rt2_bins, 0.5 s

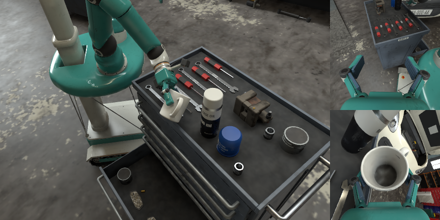R 326 -606 952, 19 -92 -35, -52 -39 76, 76. L 402 28 1044, 23 -84 -50, -97 -21 -10, 96. Camera 254 -1184 1574, 4 67 -74, 99 -12 -6

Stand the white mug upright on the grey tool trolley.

0 177 173 139 167 75 91 78 128 128 128 128 128 128 0
